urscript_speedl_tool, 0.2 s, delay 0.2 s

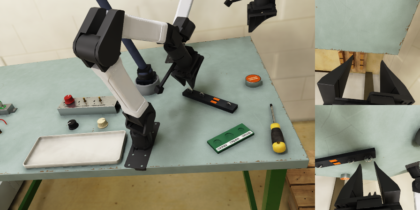R 20 543 801, 31 87 38, -76 -1 65, 35. L 315 484 1091, 2 100 -2, 20 1 98, 75. Camera 598, -10 61 79, 99 17 0

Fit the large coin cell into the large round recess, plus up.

speedl(in_tool([0.006, 0.003, 0.000, -0.01, -0.08, -0.01]), a=5) # right
rq_move(136) # right
speedl(in_tool([0.000, 0.000, 0.000, 0.00, 0.00, 0.00]), a=5) # left
rq_move(0) # left
